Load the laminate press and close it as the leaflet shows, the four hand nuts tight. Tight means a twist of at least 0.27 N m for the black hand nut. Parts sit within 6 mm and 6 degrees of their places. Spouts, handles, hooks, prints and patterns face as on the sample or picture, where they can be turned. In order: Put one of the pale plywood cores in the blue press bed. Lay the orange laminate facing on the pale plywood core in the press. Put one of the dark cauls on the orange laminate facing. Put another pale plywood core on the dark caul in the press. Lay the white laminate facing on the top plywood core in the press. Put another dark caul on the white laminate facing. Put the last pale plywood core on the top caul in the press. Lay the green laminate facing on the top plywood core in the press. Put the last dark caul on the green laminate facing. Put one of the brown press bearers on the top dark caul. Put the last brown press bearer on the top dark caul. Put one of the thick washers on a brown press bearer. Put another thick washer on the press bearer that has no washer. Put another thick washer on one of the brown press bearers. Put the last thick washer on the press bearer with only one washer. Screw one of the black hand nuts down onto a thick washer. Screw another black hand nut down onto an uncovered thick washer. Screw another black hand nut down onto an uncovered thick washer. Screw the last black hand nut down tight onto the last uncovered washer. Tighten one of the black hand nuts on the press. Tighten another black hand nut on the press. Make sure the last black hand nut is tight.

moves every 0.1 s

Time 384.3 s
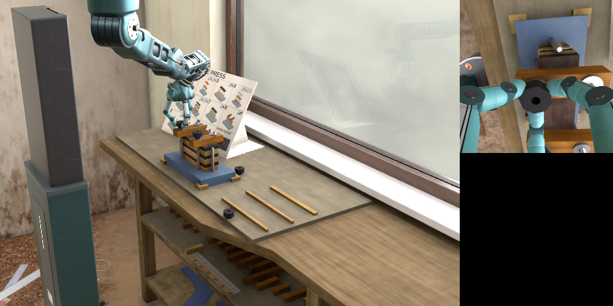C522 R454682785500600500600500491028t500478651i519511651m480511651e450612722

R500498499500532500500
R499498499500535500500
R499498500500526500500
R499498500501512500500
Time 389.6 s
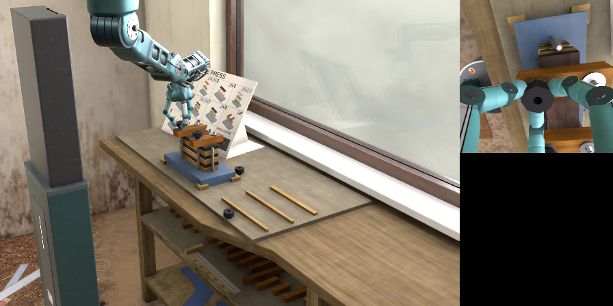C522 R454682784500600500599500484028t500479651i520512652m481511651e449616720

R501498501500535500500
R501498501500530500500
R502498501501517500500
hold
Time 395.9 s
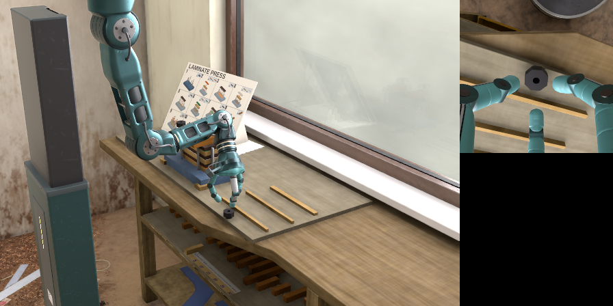C522 R498710682500600500465500594045t500469653i526515652m474515653e437654661

R500522501
R500522501
R500516500
R500513500
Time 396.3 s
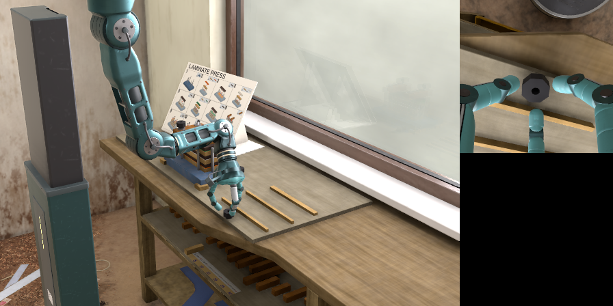C522 R498718682500600500465500594045t500469653i526515652m474515653e438654661

R500513500
R500508500
hold
hold
Rt500504500i498499500m503499500
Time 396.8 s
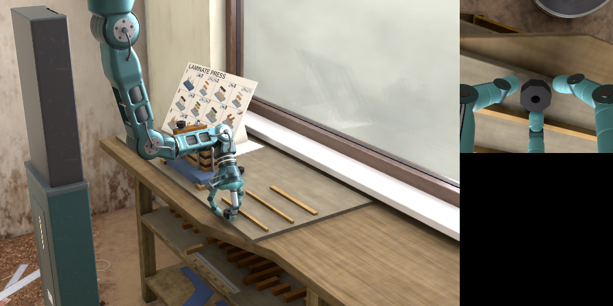C522 R498722682500600500465500594045t500469653i526515652m474515653e438654661

Rt500509500i493496500m507496500
Rt500504499i498499500m502499499
Rt500505498i494497498m506496498
Rt500508497i490494496m511494496
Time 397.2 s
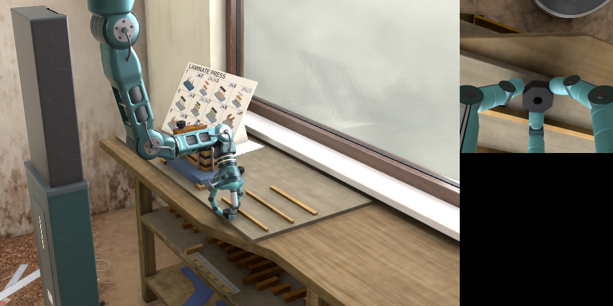C522 R498722682500600500465500594034t500475652i522513652m478513652e438654661

Rt500512496i486492494m515491494
hold
hold
R500495500t500509496
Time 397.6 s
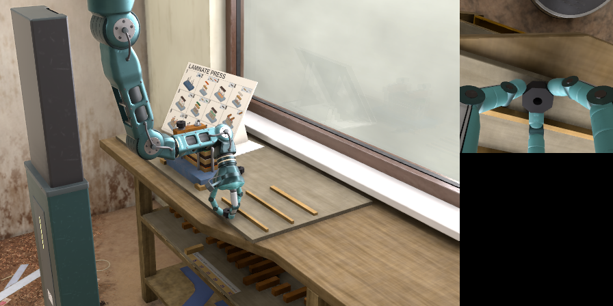C522 R498722682500600500465500594030t500478652i521512651m479512652e438654661

R500490500
R500485500
R500480501
R499467506499496500500
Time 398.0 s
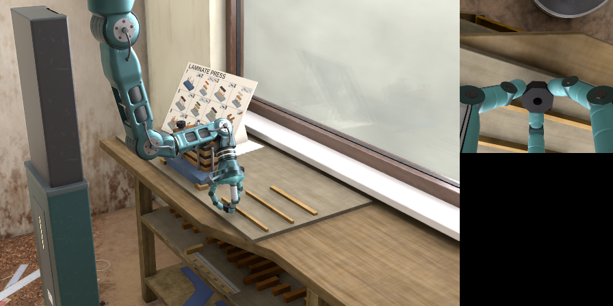C522 R498716682500600500465500594030t500478652i521512651m479512652e437654661

R498455514499492500500
R497453525500485500500
R495457534500479500500
R494463540500475500500
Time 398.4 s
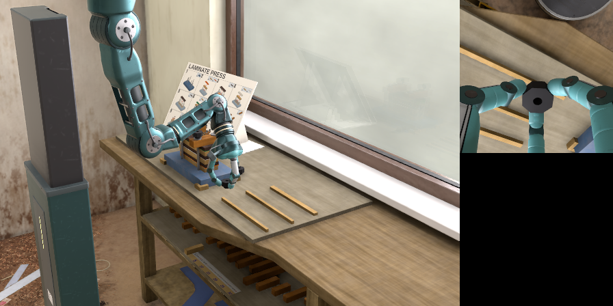C522 R496697691501600500446501584030t500478652i521512651m479512652e438654664

R494467545500473501500
R493472548500471501500
R493476550500469500500
R493479551501468500500
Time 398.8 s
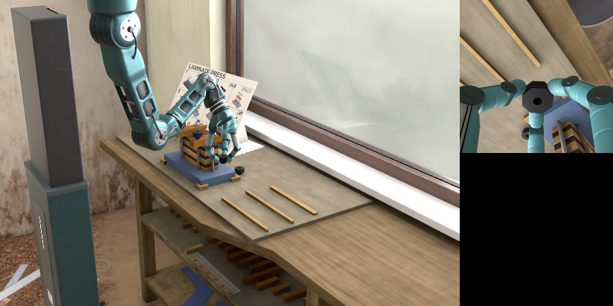C522 R494685711500600499416501555030t500478652i521512651m479512652e441651673

R493481552501468501500
R492483552500468500500
R492486552500467500500
R492488552501467500500
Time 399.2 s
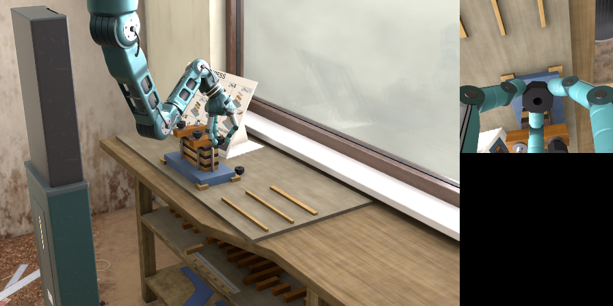C522 R490678734500600498400500510030t500478652i521512651m479512652e443647684

R493490553501468500500
R493493553501468500500
R493495551501468501500
R494499543501473501500
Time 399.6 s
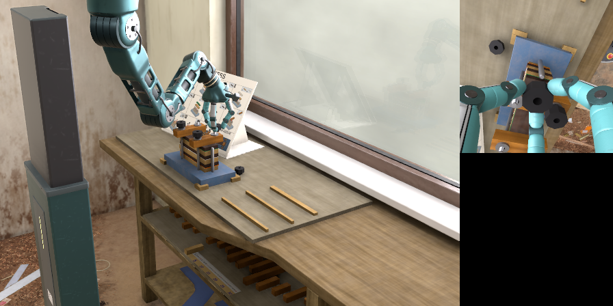C522 R487674756500600499407500463030t500478652i521512651m479512652e444641695

R495502534501479500500
R497506522501486500500
R498507511501492500500
R499505504
